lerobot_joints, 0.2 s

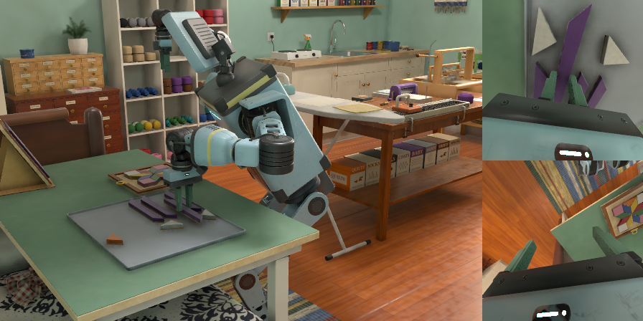R joints 52 128 17 108 140 -110 26, 293 -403 1196, 0 0 -100, 0 100 0, 110. L joints 107 82 -75 131 89 -92 -21, 375 363 859, 0 0 -100, 94 34 0, 23. Torso joints 338. Base. Camera 646 1889 1455, -28 -92 -28, -96 29 -1
{"right_j1.pos": 51.6, "right_j2.pos": 128.0, "right_j3.pos": 16.9, "right_j4.pos": 107.9, "right_j5.pos": 139.6, "right_j6.pos": -109.6, "right_j7.pos": 26.0, "right_grip.pos": 100, "left_j1.pos": 107.5, "left_j2.pos": 81.6, "left_j3.pos": -75.4, "left_j4.pos": 131.4, "left_j5.pos": 88.7, "left_j6.pos": -91.7, "left_j7.pos": -20.6, "left_grip.pos": 21, "t1.pos": 338.4, "forward.pos": 0.0, "left.pos": 0.0, "turn_left.pos": 0.0}

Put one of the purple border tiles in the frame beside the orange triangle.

{"right_j1.pos": 51.6, "right_j2.pos": 128.0, "right_j3.pos": 16.9, "right_j4.pos": 107.9, "right_j5.pos": 139.5, "right_j6.pos": -109.6, "right_j7.pos": 26.0, "right_grip.pos": 100, "left_j1.pos": 109.2, "left_j2.pos": 79.9, "left_j3.pos": -73.6, "left_j4.pos": 132.4, "left_j5.pos": 91.0, "left_j6.pos": -94.4, "left_j7.pos": -22.9, "left_grip.pos": 19, "t1.pos": 338.5, "forward.pos": 0.0, "left.pos": 0.0, "turn_left.pos": 0.0}
